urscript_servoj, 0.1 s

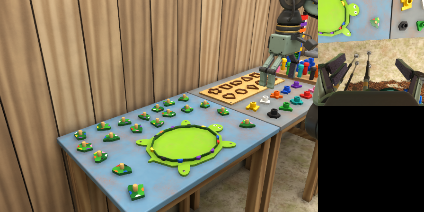R joints 104 107 -59 127 -57 103 -149, 484 -183 208, 0 0 -100, 0 -100 0, 120. Torso joints 573. Base. Camera 55 573 497, 75 -52 -41, -59 -81 -3
servoj([1.8236, 1.8738, -1.0247, 2.2083, -0.9902, 1.7945, -2.6046])
rq_move(0)
set_torso([0.573])
set_base([0.000, 0.000, 0.0000])

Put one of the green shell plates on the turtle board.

servoj([1.8306, 1.8710, -1.0179, 2.2107, -0.9880, 1.7959, -2.6072])
set_base([0.039, 0.016, 0.0353])
